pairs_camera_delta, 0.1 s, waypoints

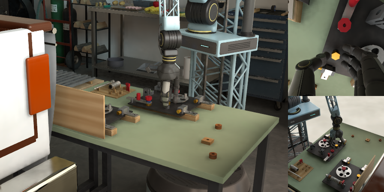R 104 19 1887, -3 95 32, 23 -31 92, 35, tips 0 -31 176, 30 28 178, 0 28 178, -30 28 178. Base. Camera 674, 2 -95 -32

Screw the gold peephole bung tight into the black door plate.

position x=+0 y=+3 z=+1 rotation rx=-0.1 ry=+0.1 rz=+0.1 grip=+1 thumb thumb_x=+0 thumb_y=+0 thumb_z=+0 index index_x=+0 index_y=+1 index_z=+0 middle middle_x=+0 middle_y=+0 middle_z=+0 ring ring_x=+0 ring_y=+0 ring_z=+0 | base forward=+1 left=+0 turn_left=+0.0
